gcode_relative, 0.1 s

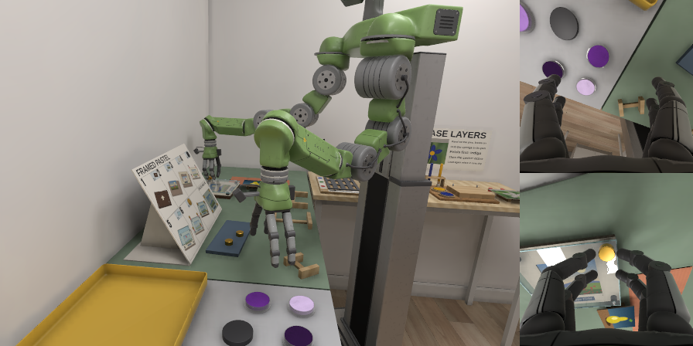R 532 -509 51, -7 3 -100, -41 -91 0, 29, tips 19 -22 147, 18 23 146, -18 22 147, -18 -22 147. L 412 392 139, 0 0 -100, 17 -98 0, 126, tips 18 74 147, 18 -74 147, -18 -74 147, -18 74 147. Base. Camera 549 1036 478, -16 -95 -26, -99 15 4

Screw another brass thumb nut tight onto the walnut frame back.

T1 G91 G1 X-0.3 Y-2.0 Z0.0 A0.0 B0.0 C5.9 S28.7
